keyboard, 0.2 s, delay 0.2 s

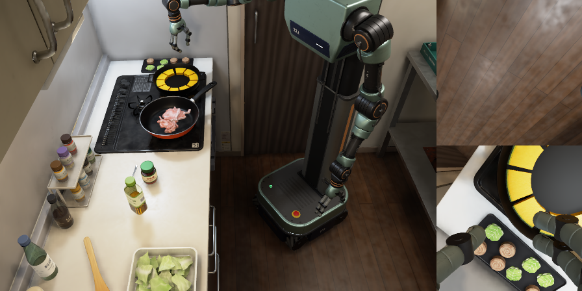R -222 999 1680, 12 99 5, -71 12 -70, 42, tips 0 -30 146, 12 29 147, -12 29 147. L 466 1508 1044, -4 99 -13, 87 10 48, 126, tips 0 75 145, 12 -74 147, -12 -74 147. Base. Camera 2063, -3 72 70, 100 5 0

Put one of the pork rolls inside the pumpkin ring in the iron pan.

R> a1 s1 B 57 5 -5.6
